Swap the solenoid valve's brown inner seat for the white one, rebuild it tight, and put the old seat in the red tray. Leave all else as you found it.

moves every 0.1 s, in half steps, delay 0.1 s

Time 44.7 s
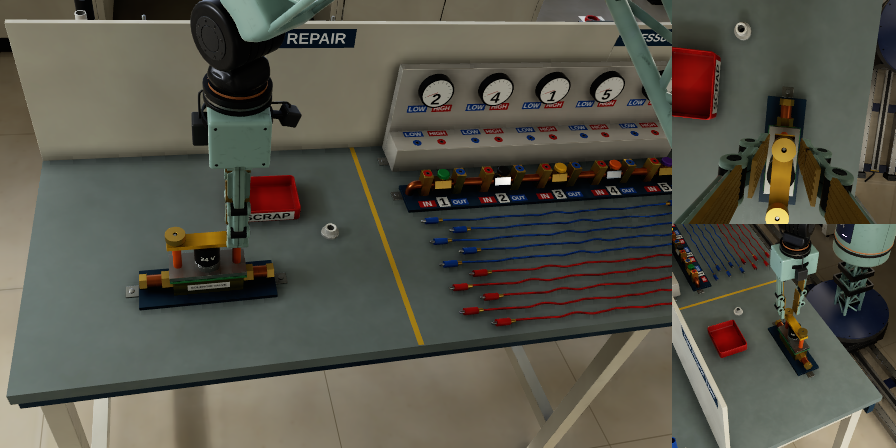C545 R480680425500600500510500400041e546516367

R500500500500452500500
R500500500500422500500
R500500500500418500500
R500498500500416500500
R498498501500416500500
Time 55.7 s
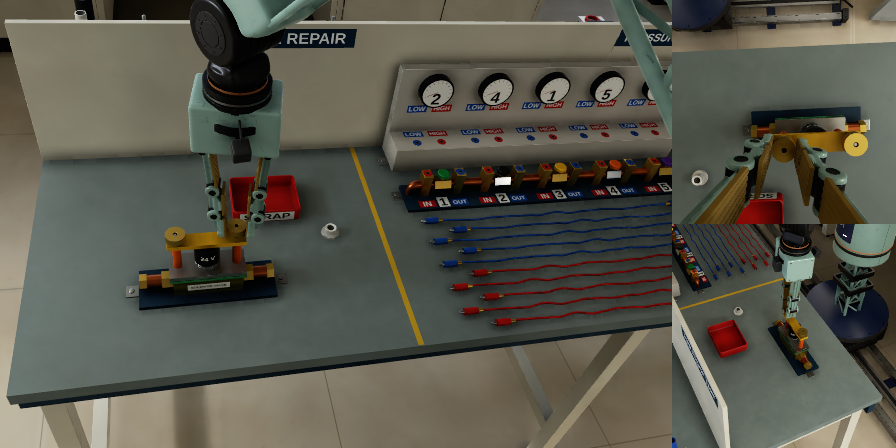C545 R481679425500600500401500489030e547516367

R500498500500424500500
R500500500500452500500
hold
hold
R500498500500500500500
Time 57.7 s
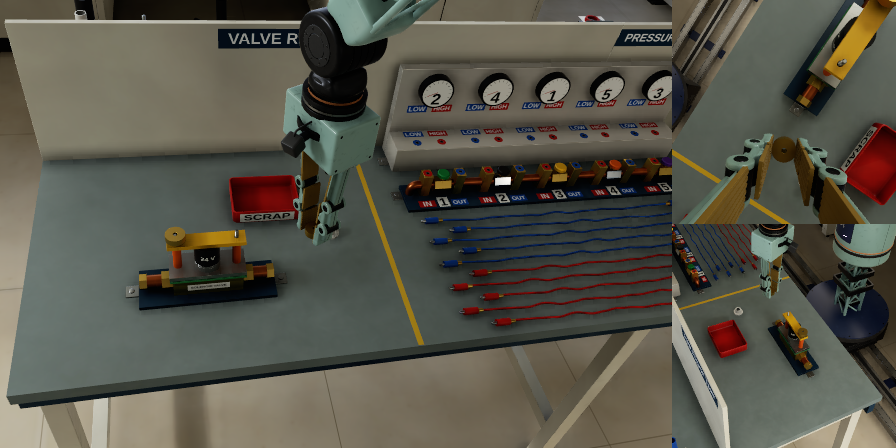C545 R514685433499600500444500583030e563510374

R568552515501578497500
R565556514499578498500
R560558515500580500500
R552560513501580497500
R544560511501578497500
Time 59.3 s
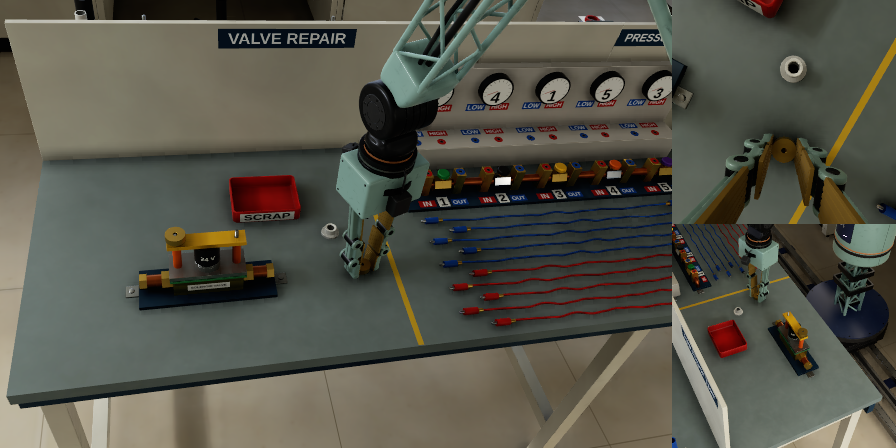C545 R536711438500600500584500554030e567522392

hold
hold
hold
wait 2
R497478499500526500500
R492454498500552500500
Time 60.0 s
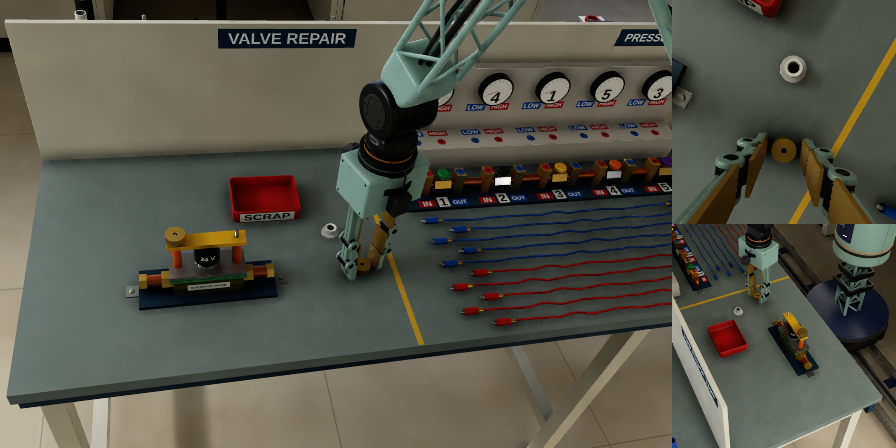C545 R536711438500600500585500553046e567522392

R477426493500564500500
R457414491500564500500
R438414486499566498500
R427420484499566498500
R416434481498564501500
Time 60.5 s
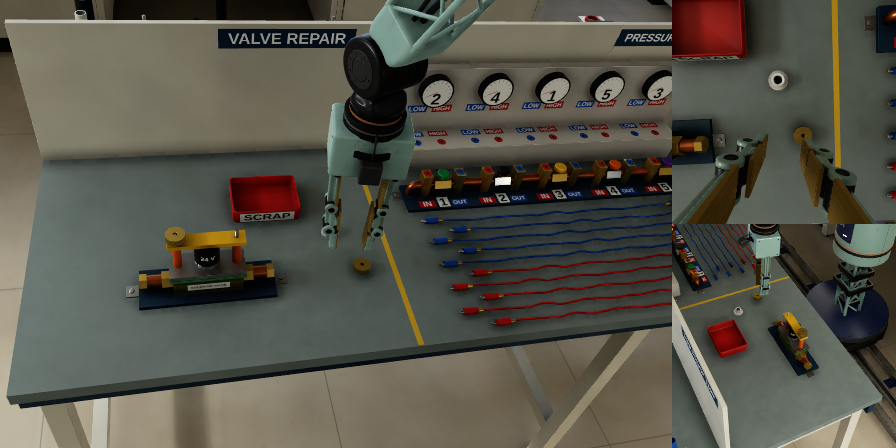C545 R526691436500600501600500497046e568512381

R411438477498564501500
R405448478498564501500
R400452479498564501500
R399458477499564503500
R397464476499564503500
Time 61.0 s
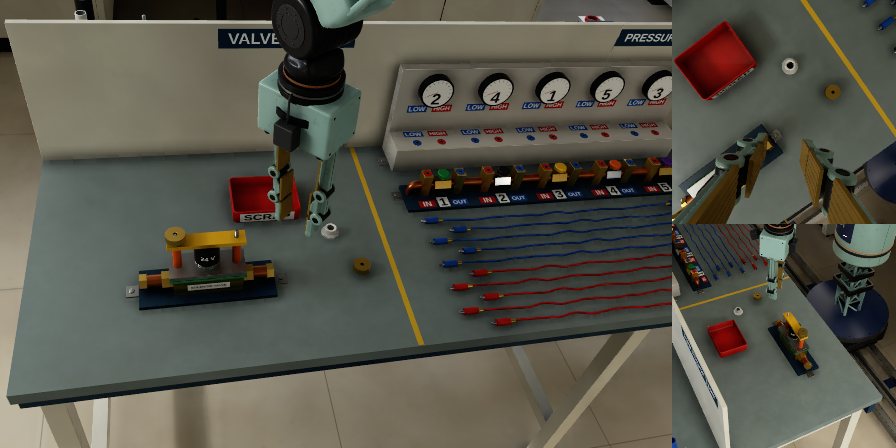C545 R502676431501600500581499442046e560508370

R396470475499564503500
R394476476499564503500
R393484474501564502500
R391494475501564502500
R394512476499564503500
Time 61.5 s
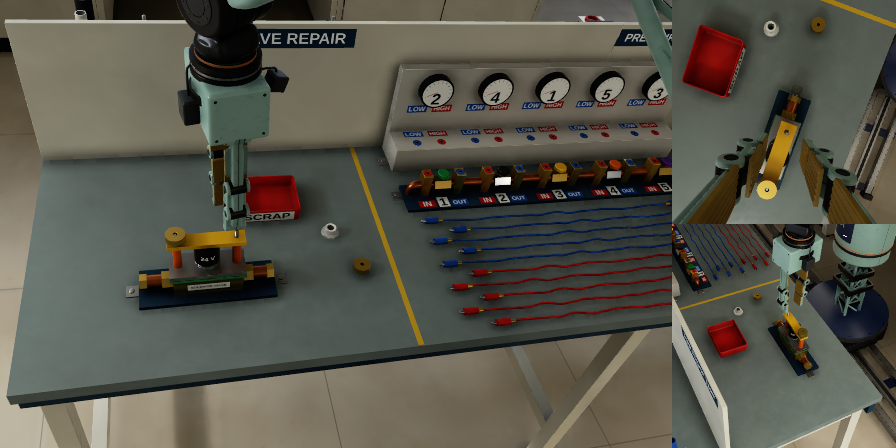C545 R475669424501600500535500406046e548513364

R405530478500564504500
R433550487500564504500
R465556493500566504500
R490546499500566504500
R499530498500560504500
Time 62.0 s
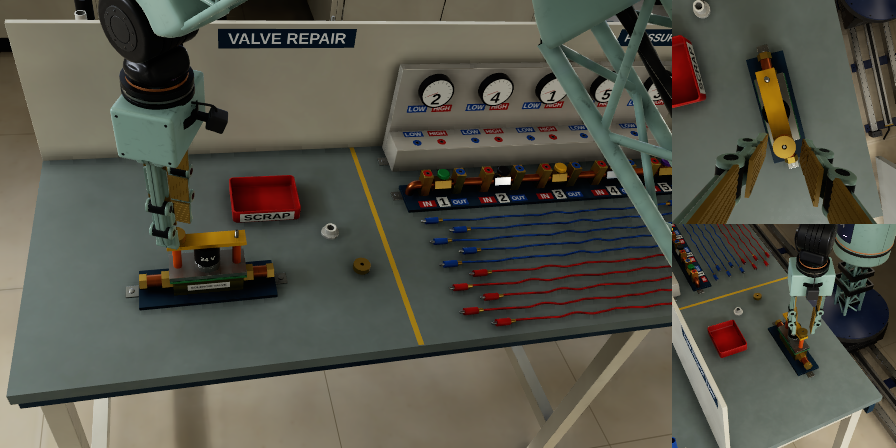C545 R457678420501600500476500403046e534525363

R502512499502538503500
R501504502501514502500
hold
hold
R500502500500498500460
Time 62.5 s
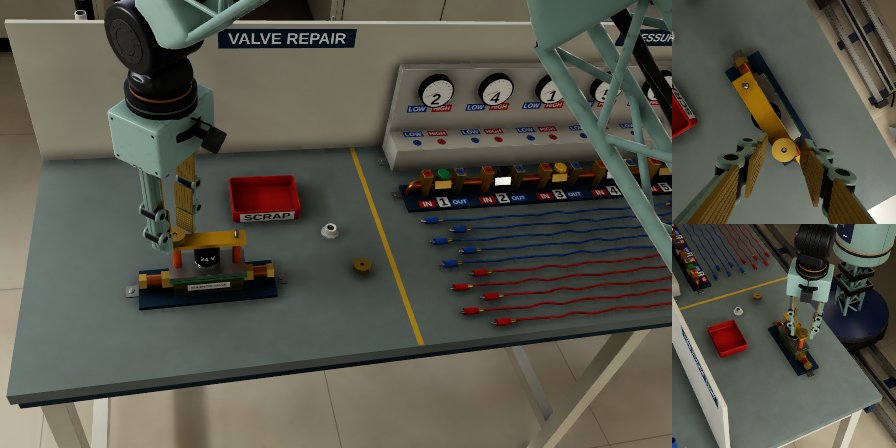C545 R457681420500600500455500411046e534526364

R500500500500500500460
R500500500500500500460
R500500500500500500462
hold
hold
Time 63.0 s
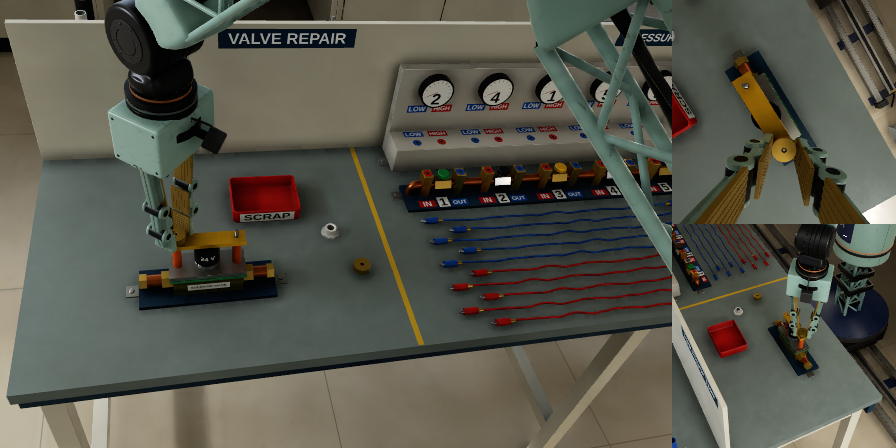C545 R457681420500600500455500411030e534526364

R500500500500494500500
R500500500500464500500
R500500500500434500500
R500500500500418500500
R500500500500414500500
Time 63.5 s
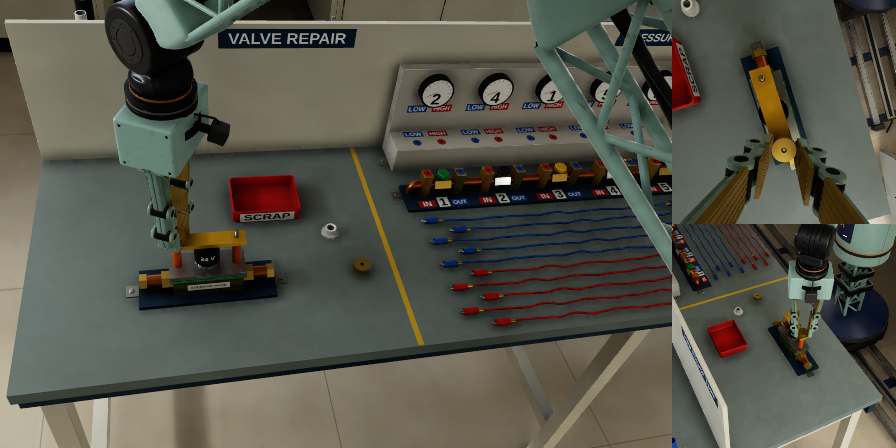C545 R457681420500600500485500401030e534526364

R500500500500414500500
R500500500500414500500
R500500500500416500500
R500500500500416500500
R500500500500416500500
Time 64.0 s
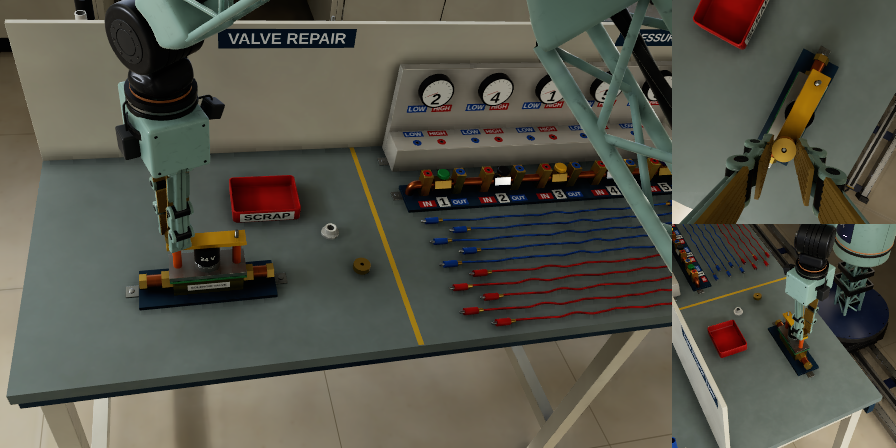C545 R457681420500600500559500419030e534526364

R500500500500416500500
R500500500500414500500
R500500500500414500500
R500500500500416500500
R500500500500416500500
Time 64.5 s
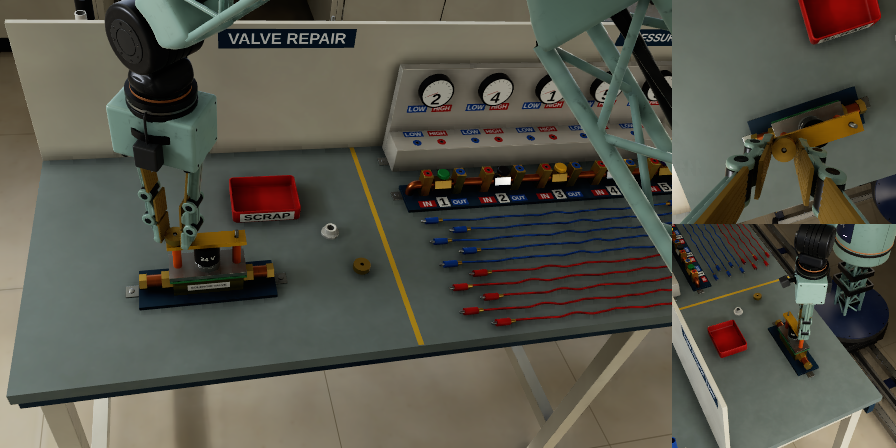C545 R457681420500600500599500484030e534526364

R500500500500414500500
R500500500500414500500
R498500501500416500500
R498500501500416500500
R498500501500416500500
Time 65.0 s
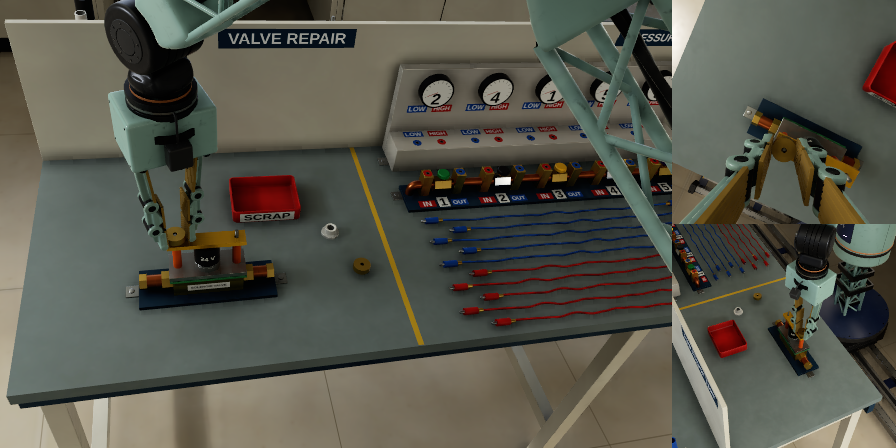C545 R457681420500600500582500557030e534526364

R498500501500414500500
R498500501500416500500
R498500501501416502500
R498500501501416502500
R498500501500414500500
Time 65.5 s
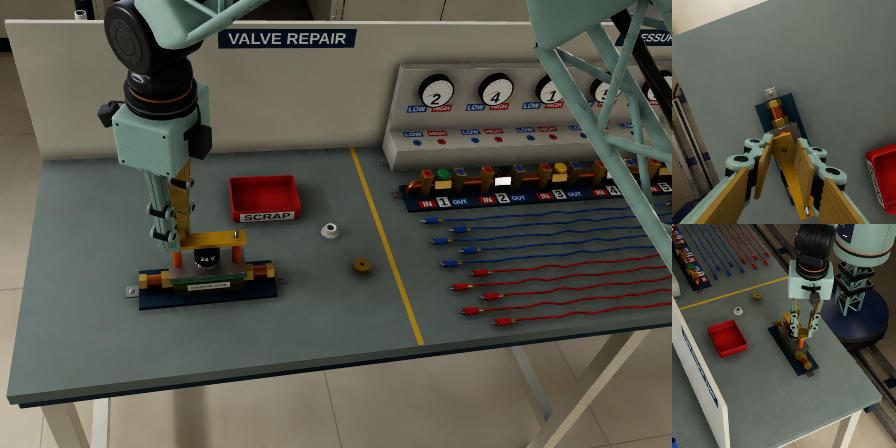C545 R457681420500600500518500598030e533526364

R498500501500414500500
R498500501500416500500
R500500500500416500500
R500500500500416500500
R500500500500416500500
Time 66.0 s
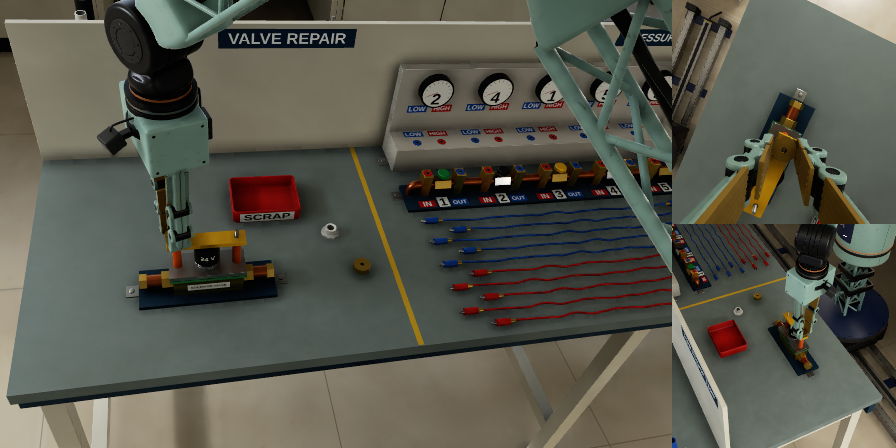C545 R457681420500600500444500583030e534526364

R500500500500414500500
R500500500500414500500
R500500500500416500500
R500500500500416500500
R500500500500416500500
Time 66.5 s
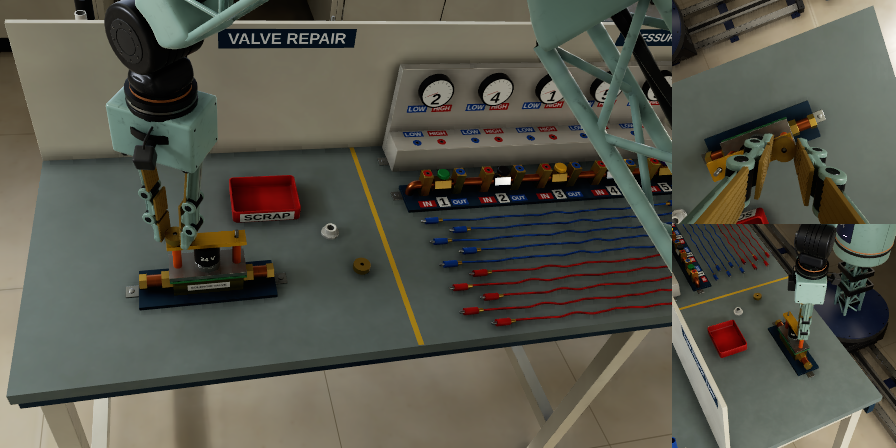C545 R457681420500600500402500520030e534526364

R500500500500414500500
R500500500500414500500
R500500500500416500500
R500500500500422500500
R500500500500450500500
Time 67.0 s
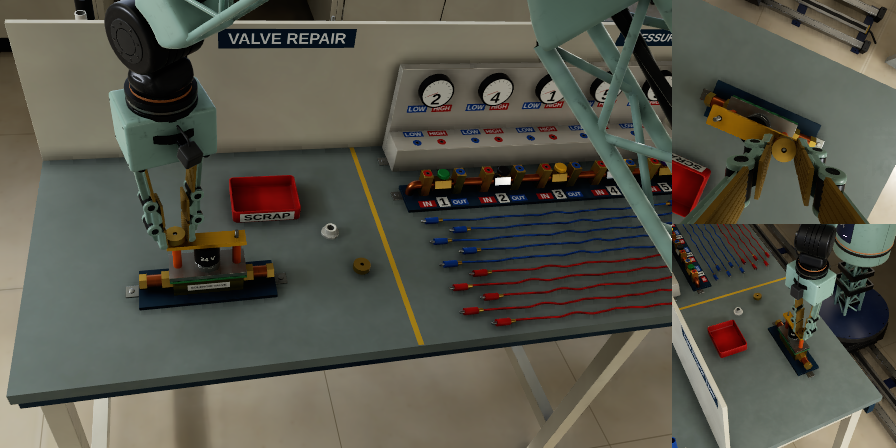C545 R457681420500600500416500446030e534526364

R500500500500480500500
hold
hold
R500500500500534500510
R500500500500568500500
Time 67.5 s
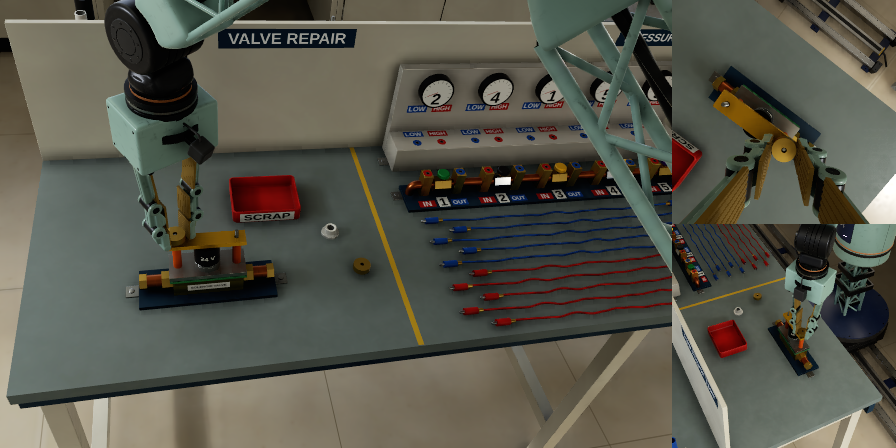C545 R457681420500600500424500435030e534526364

R500500500500584500500
R500500500500584500500
R500502500500584500500
R500500500500584500500
R500500500500582500500
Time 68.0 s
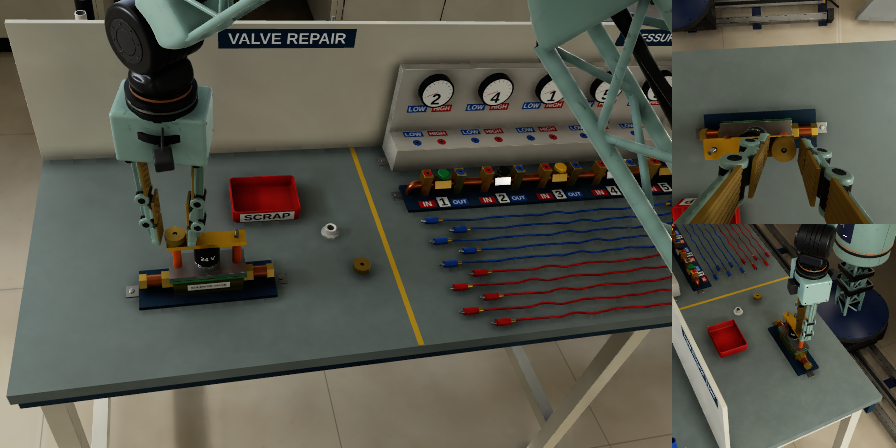C545 R457681420500600500400500505040e534526364

R500500500500582500500
R500500500500584500500
R500500500500584500500
R500500500500582500500
R500500500500582500500
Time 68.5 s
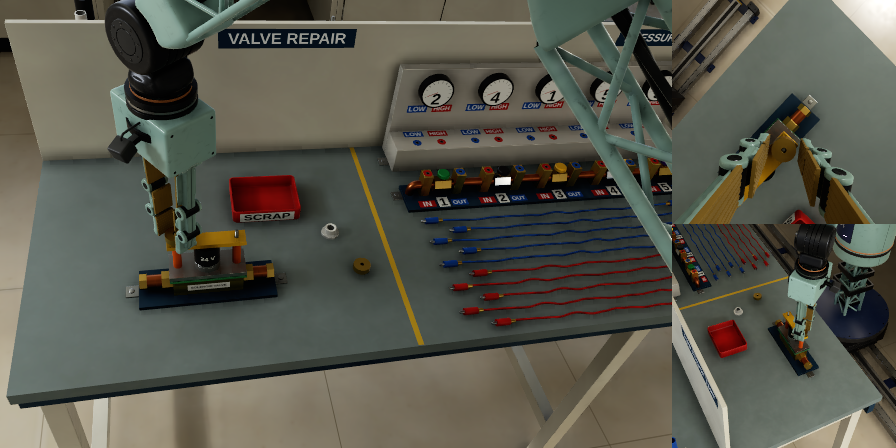C545 R457681420500600500431500572040e534526364

R500500500500582500500
R500500500500582500500
R500500500500582500500
R500500500500582500500
R500500500500582500500
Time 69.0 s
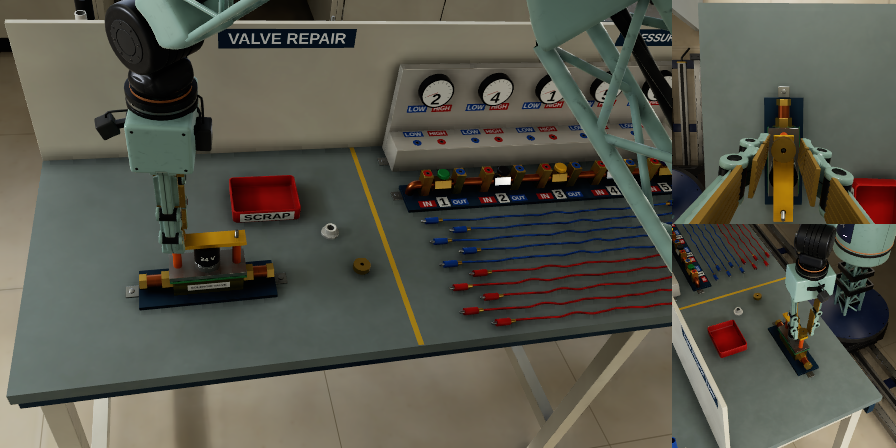C545 R457681420500600500499500600040e534526364

R500500500500584500500
R500500500500584500500
R500500500500582500500
R500500500500582500500
R500500500500584500500
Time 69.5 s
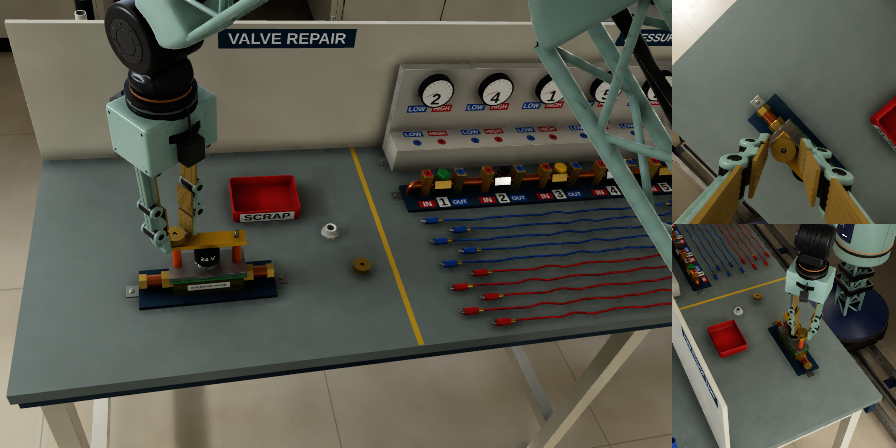C545 R457681420500600500568500573040e534526364

R499500498500582500500
R500500500500582500500
R500500500500582500500
R500500500500584500500
R500500500500582500500
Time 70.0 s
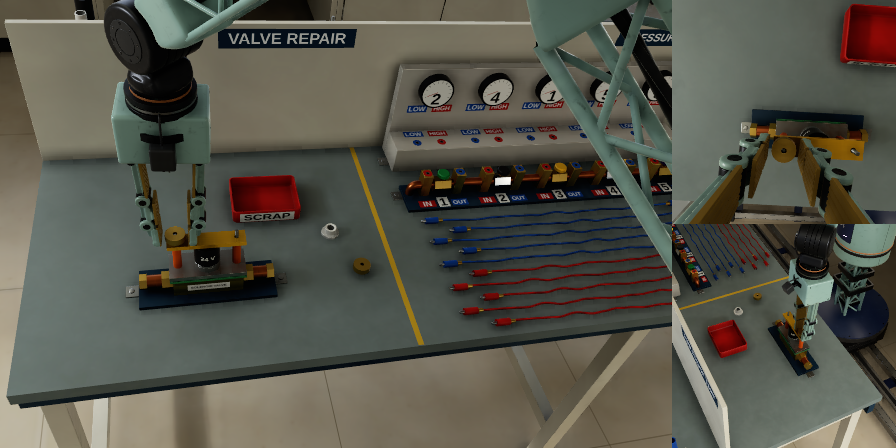C545 R457681420500600500600500506040e533526364

R500502500500582500500
R500500500500582500500
R500500500500582500500
R500500500500582500500
R500500500500582500500
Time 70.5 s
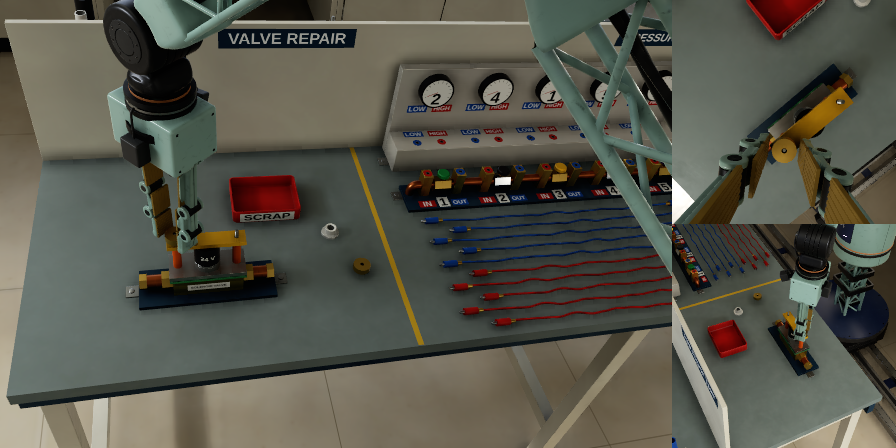C545 R457681420500600500577500436040e533526364

R500500500500582500500
R500500500500584500500
R500498500501584502500
R500500500501572502460
R500500500500516500500
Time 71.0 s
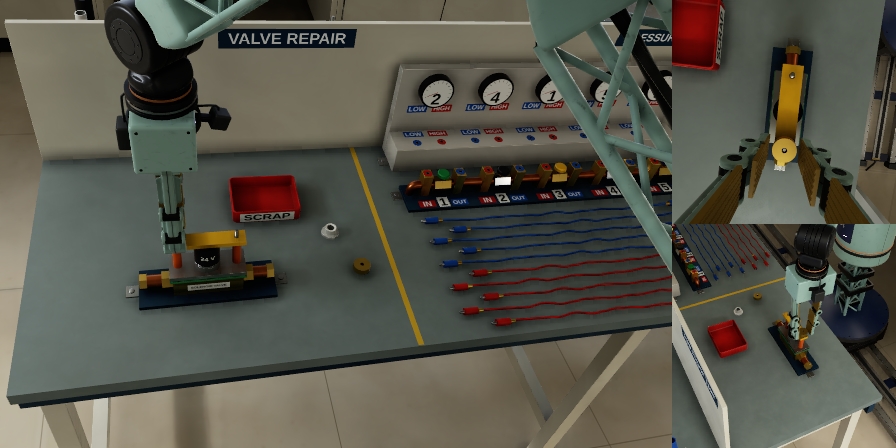C545 R457681420500600500512500401040e534526364

R500500500500454500500
R500500500500420500500
R500500500500414500500
R500500500500416500500
R500500500500416500500
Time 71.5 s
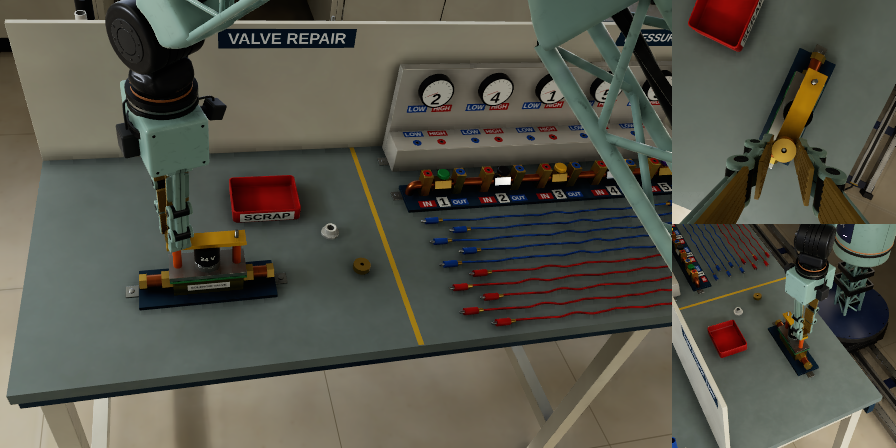C545 R457681420500600500555500417030e534526364

R500500500500416500500
R500500500500416500500
R500500500500418500500
R500500500500418500500
R500500500500418500500
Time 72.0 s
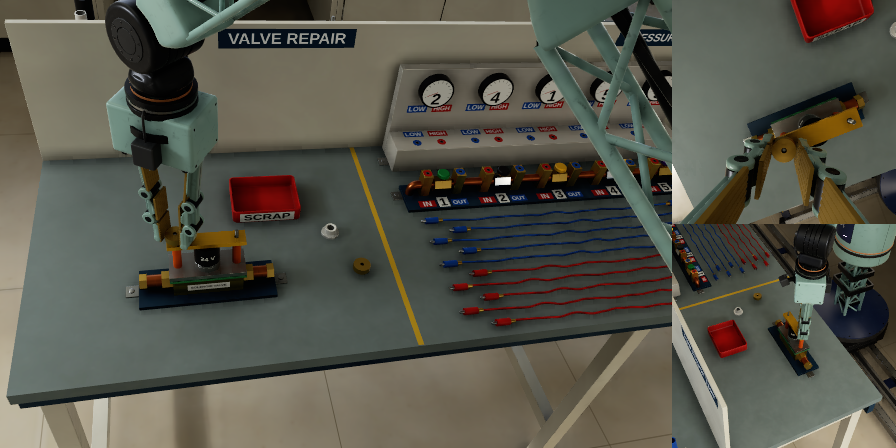C545 R457681420500600500597500477030e534526364

R500500500500416500500
R500500500500416500500
R500500500500418500500
R500500500500418500500
R500500500500416500500
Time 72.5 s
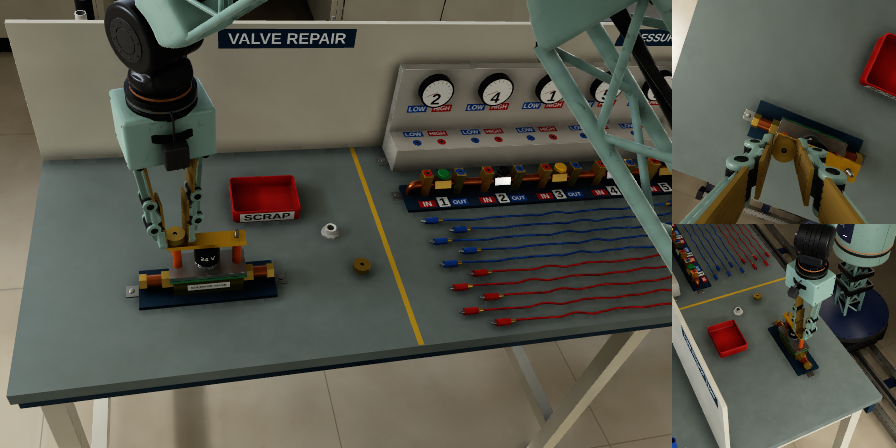C545 R457681420500600500586500550030e534526364

R500500500500416500500
R500500500500418500500
R500500500500418500500
R500500500500418500500
R500500500500416500500
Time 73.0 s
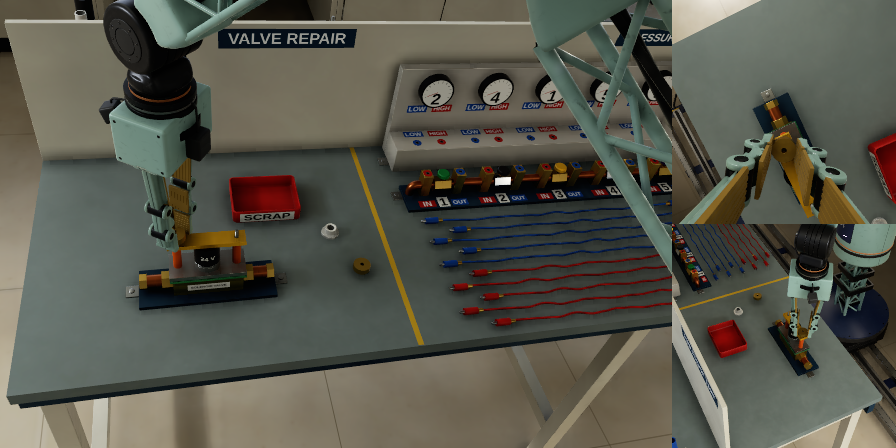C545 R457681420500600500528500596030e533526364

R500500500500416500500
R500500500500418500500
R500500500500418500500
R500500500500416500500
R500500500500416500500
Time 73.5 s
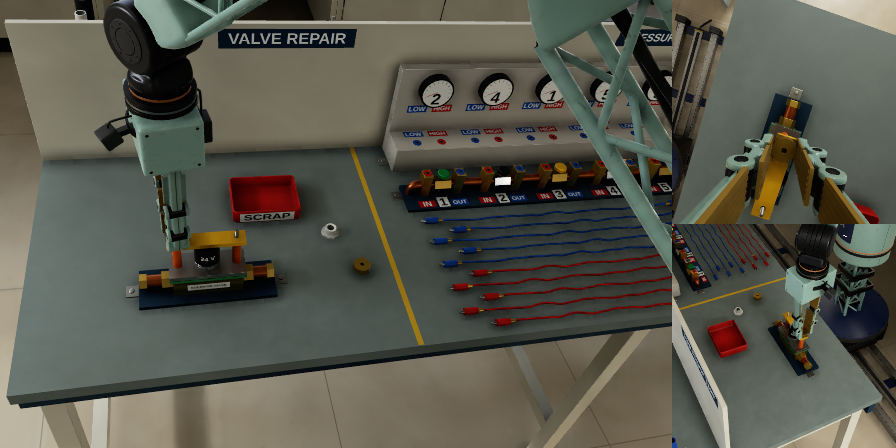C545 R457681420500600500454500589030e534526364

R500500500500418500500
R500502500500418500500
R500500500500418500500
R500500500500416500500
R500500500500416500500
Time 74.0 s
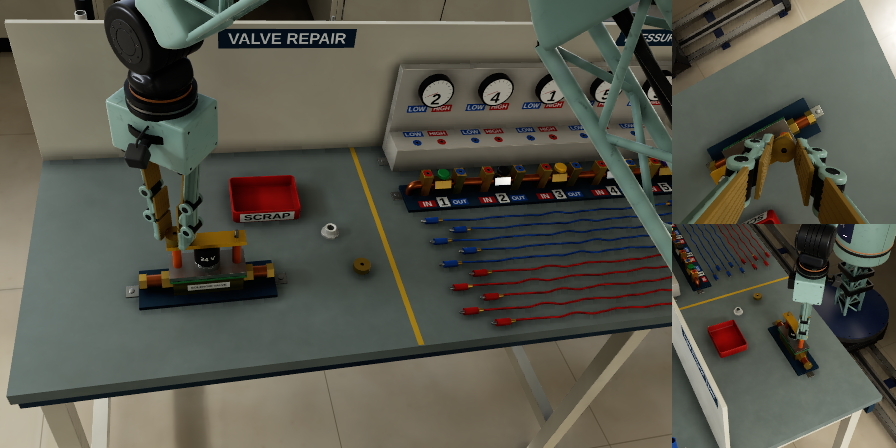C545 R457681420500600500406500533030e534525364

R500502500500418500500
R500502500500418500500
R500502500500418500500
R500502500500418500500
R500502500500422500500
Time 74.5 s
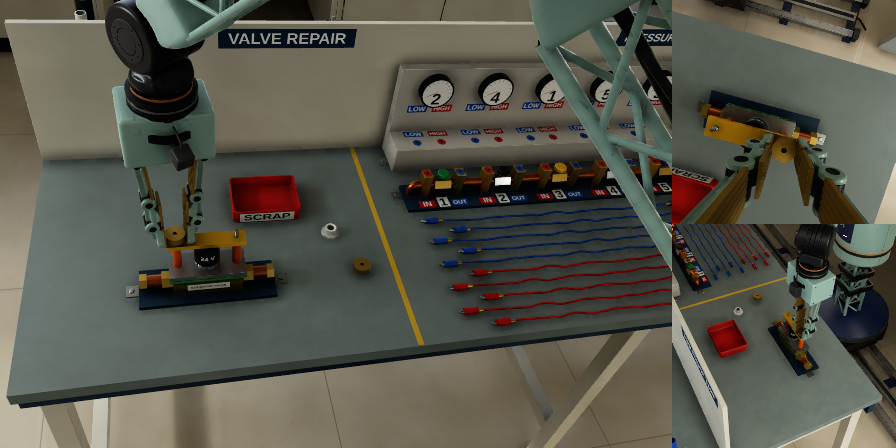C545 R457680420500600500409500459030e534525364

R500502500500450500500
hold
R500502500500498500500
hold
R500502500500506500511
R500502500500534500500
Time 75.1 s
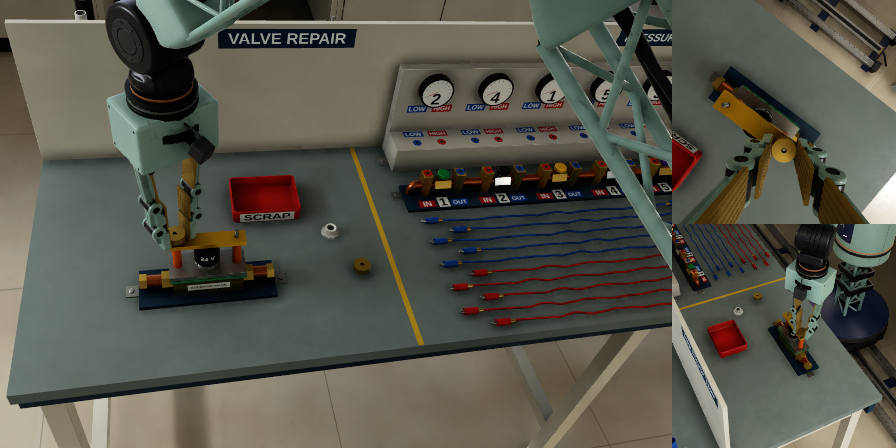C545 R457680420500600500425500434030e534525364

R500502500500564500500
R500500500500582500500
R500498500500584500500
R498498501500584500500
R498500501500582500500
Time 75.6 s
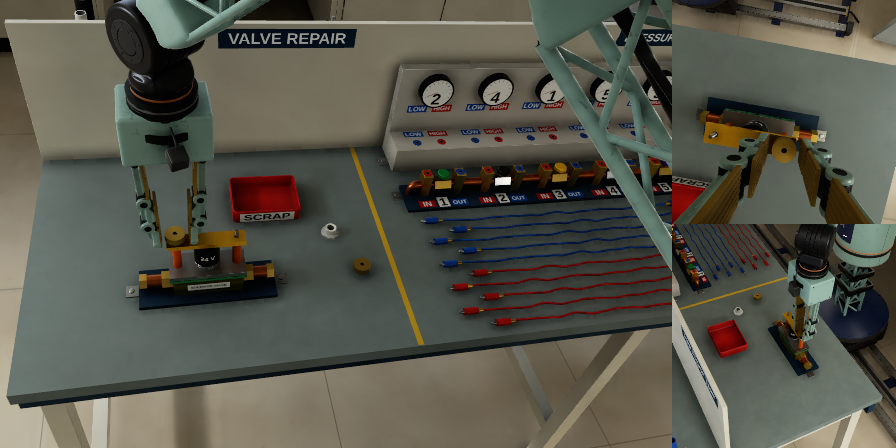C545 R457681420500600500402500482041e534525364

R500502500500582500500
R500500500500582500500
R500500500500584500500
R500500500500584500500
R500500500500582500500
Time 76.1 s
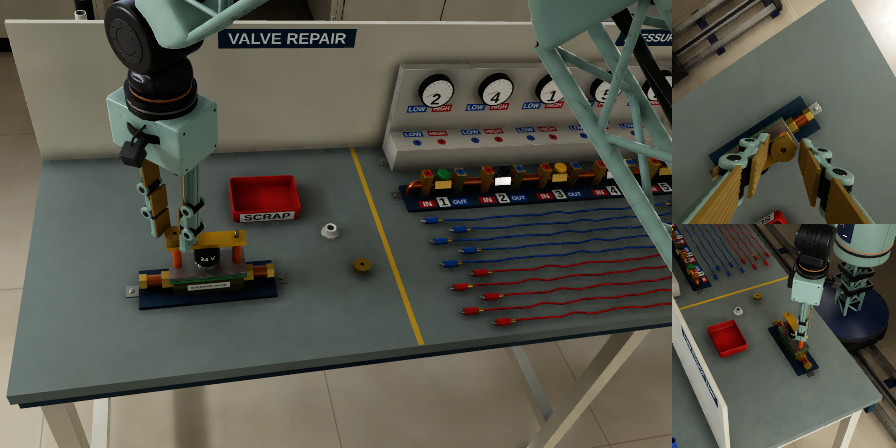C545 R457681420500600500416500554041e534526364

R500500500500582500500
R500500500500582500500
R500500500500582500500
R500500500500582500500
R500500500500584500500
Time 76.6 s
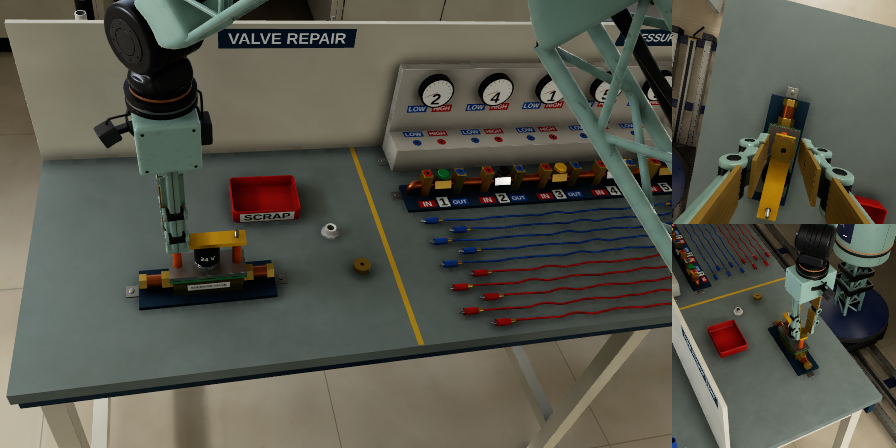C545 R457681420500600500477500597041e534526364

R500500500500584500500
R500500500500582500500
R500500500500582500500
R500500500500582500500
R500500500500584500500
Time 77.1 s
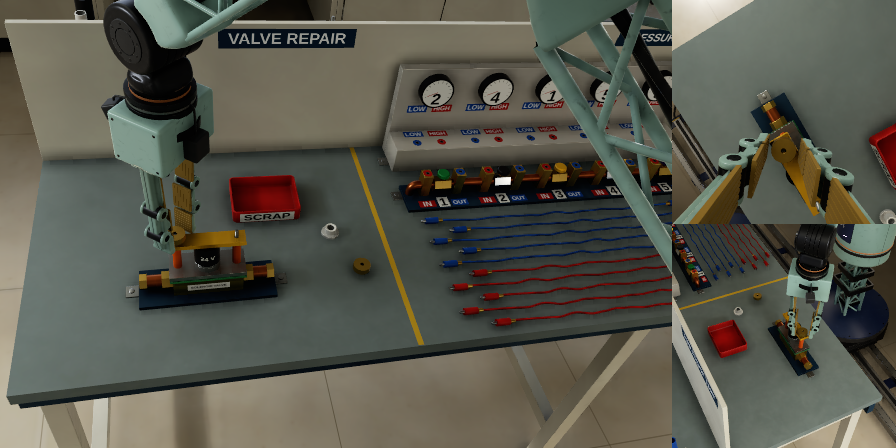C545 R457681420500600500550500587041e533526364

R500500500500582500500
R500500500500582500500
R500500500500584500500
R500500500500582500500
R500500500500582500500
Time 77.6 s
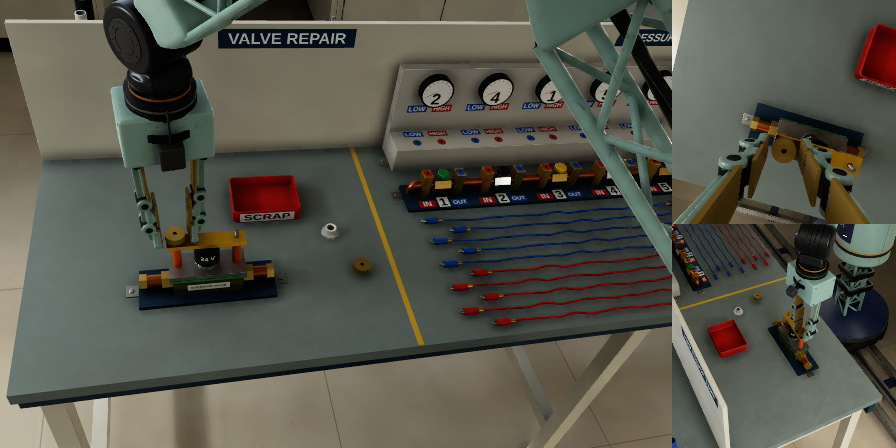C545 R457681420500600500596500528041e533526364

R500500500500582500500
R500500500500584500500
R500500500501584502500
R500500500501582502500
R500500500500582500500
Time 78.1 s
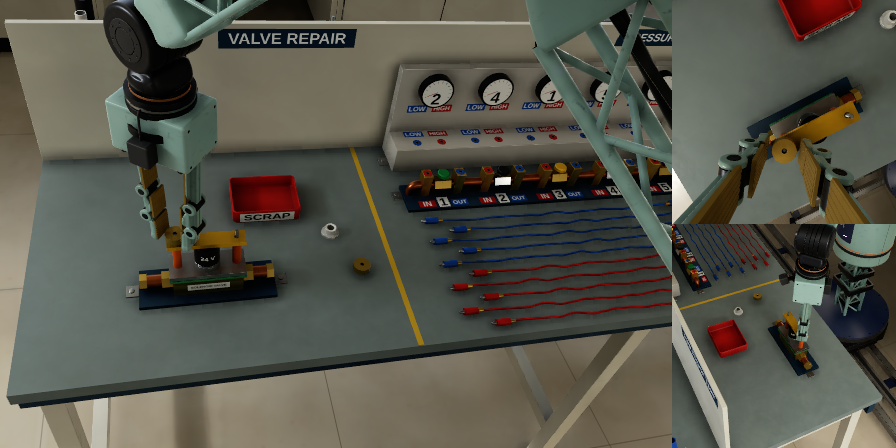C545 R457681420500600500589500454041e534526364

R500500500500582500500
R500502500500582500500
R501498497500584500500
R500500500500584500500
R500500500500572500460
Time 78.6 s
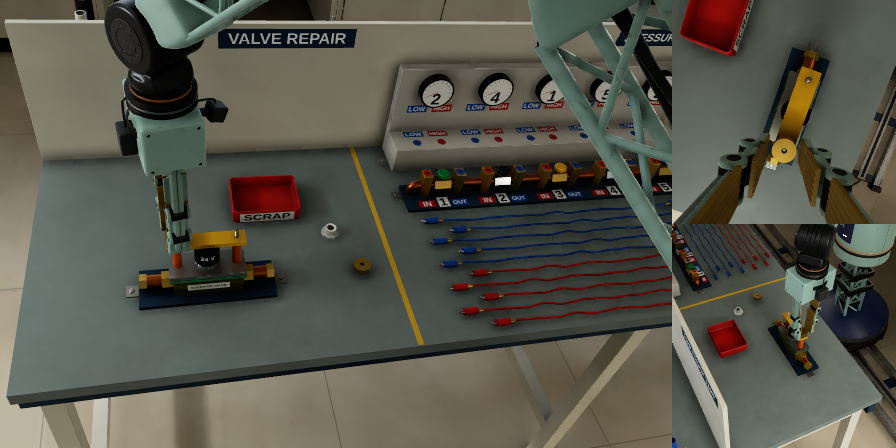C545 R457681420500600500533500406041e534526364

R500500500500514500500
R500500500500454500500
R500500500500422500500
R500500500500416500500
R500500500500414500500
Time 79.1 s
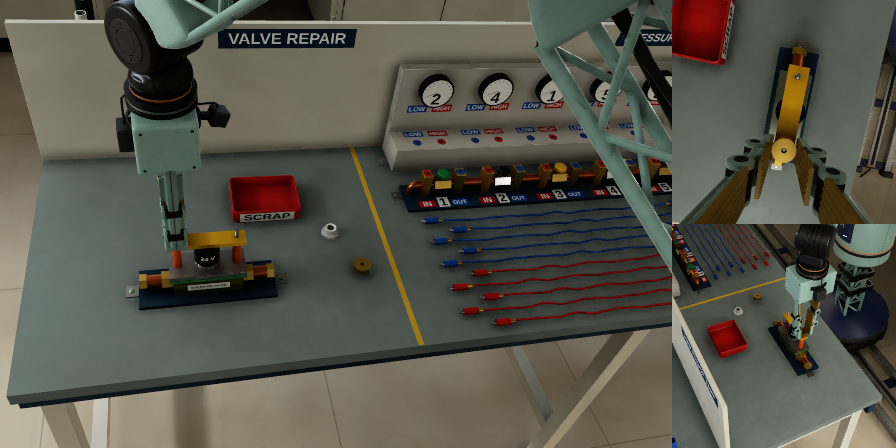C545 R457681420500600500534500406030e534526364

R500500500500416500500
R500500500500418500500
R500500500500418500500
R500500500500418500500
R500500500500416500500
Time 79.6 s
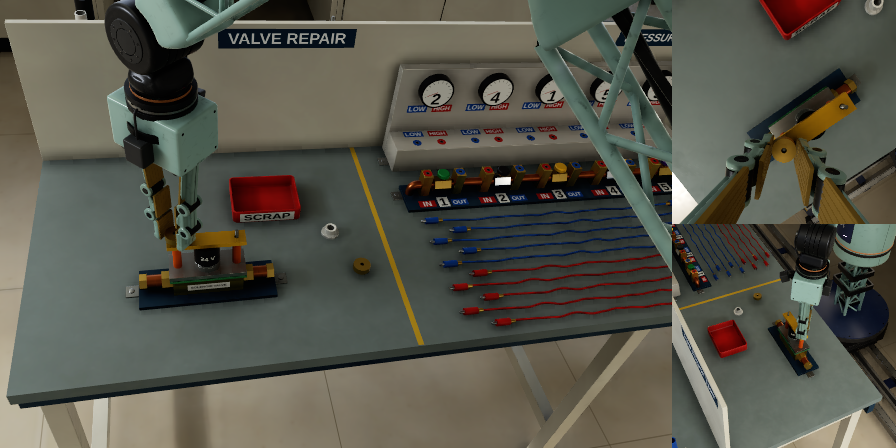C545 R457681420500600500590500456030e534526364

R500500500500416500500
R500500500500418500500
R500500500500418500500
R500500500500418500500
R500500500500418500500
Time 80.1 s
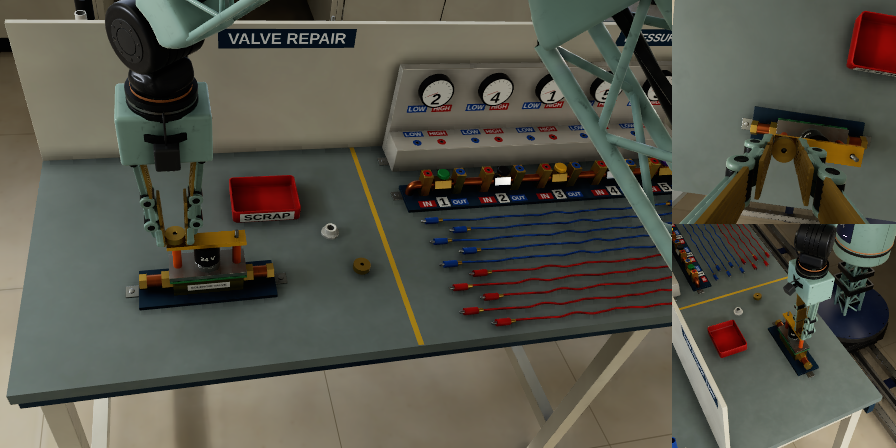C545 R457681420500600500595500530030e534525364

R500500500500416500500
R500500500500416500500
R500500500500416500500
R500500500500418500500
R500500500500418500500
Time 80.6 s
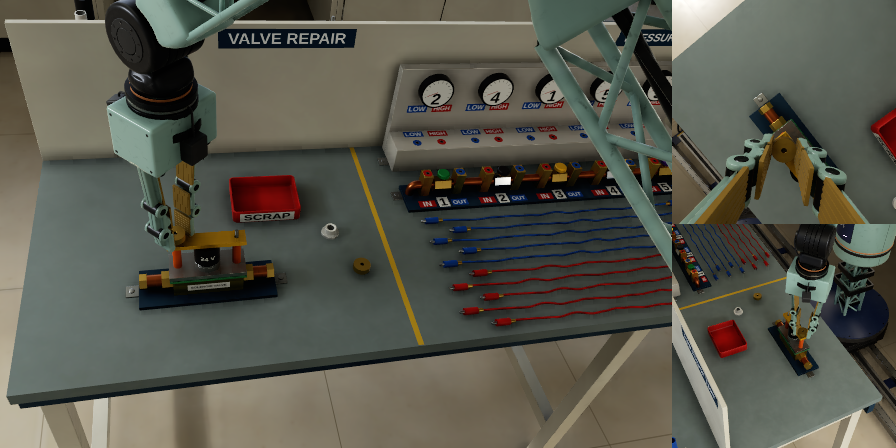C545 R457681420500600500548500588030e534526364

R500500500500418500500
R500500500500416500500
R500500500500418500500
R500500500500416500500
R500500500500416500500
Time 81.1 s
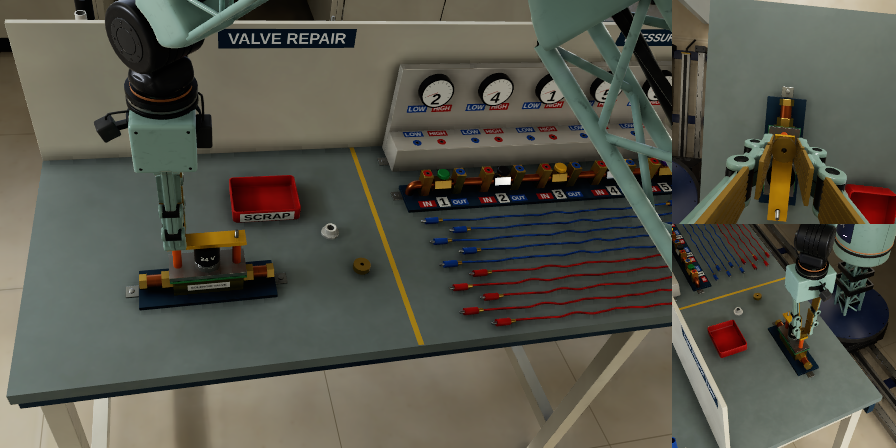C545 R457680420500600500475500597030e534526364

R500500500500416500500
R500500500500418500500
R500500500500418500500
R500500500500418500500
R500500500500416500500
